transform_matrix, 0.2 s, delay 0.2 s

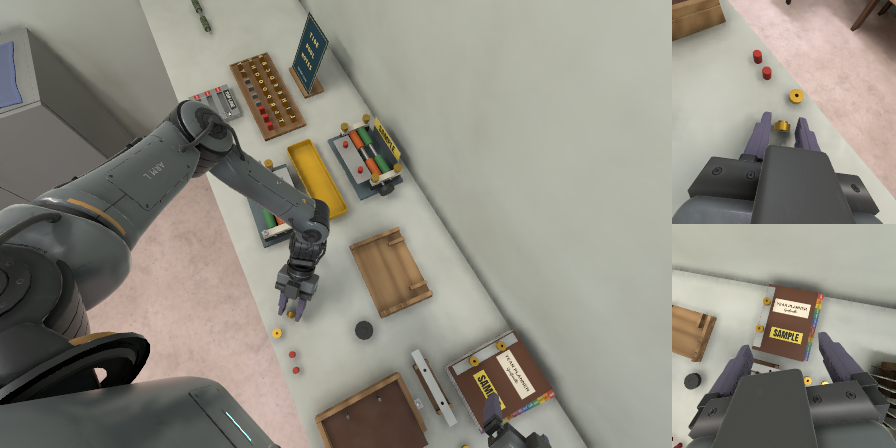R 331 -300 202, 57 0 -82, 0 -100 0, 94. L 192 186 35, -65 -27 -71, -38 93 -1, 36. Base. Head 42 69. Camera 202 37 901, 27 24 -93, 66 -75 0
right matrix: 0.820 0.000 0.572 0.331 0.001 -1.000 -0.002 -0.300 0.572 0.002 -0.820 0.202; gripper: 0.094
left matrix: -0.657 -0.376 -0.654 0.192 -0.263 0.927 -0.269 0.186 0.707 -0.005 -0.707 0.035; gripper: 0.036
base: 0.000 0.000 0.000
head: 0.725 1.200

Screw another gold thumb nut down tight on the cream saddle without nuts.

right matrix: 0.820 0.000 0.572 0.330 0.001 -1.000 -0.002 -0.300 0.572 0.002 -0.820 0.202
left matrix: -0.656 -0.368 -0.659 0.193 -0.262 0.930 -0.259 0.186 0.708 0.003 -0.706 0.027
